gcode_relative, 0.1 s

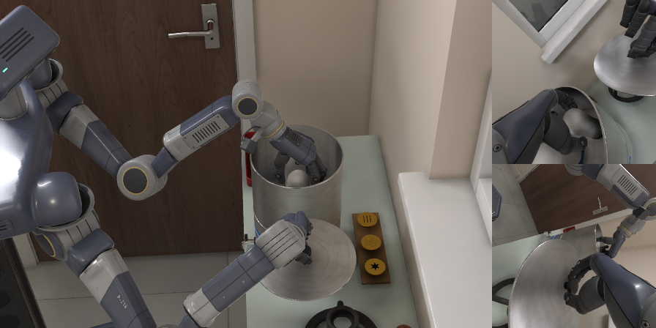R 527 -304 302, 50 2 -87, -4 100 0, 24, tips 15 27 124, 24 64 125, 6 66 124, -10 43 56, -22 41 51. L 590 -101 293, -1 1 -100, -84 54 1, 57, tips 15 -11 125, 24 -83 125, 5 -82 125, -10 -40 62, -22 -40 56. Base. Camera 161 -1295 1569, 18 70 -69, 95 -30 -5

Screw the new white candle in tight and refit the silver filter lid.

T1 G91 G1 X0.0 Y0.0 Z0.0 A0.0 B0.0 C0.0 S9.0
T2 G91 G1 X0.3 Y0.0 Z0.3 A0.1 B-0.3 C11.7 S56.9
T2 M100 (ring) 0.0 1.0 0.2
T2 M100 (little) -0.2 0.1 1.5
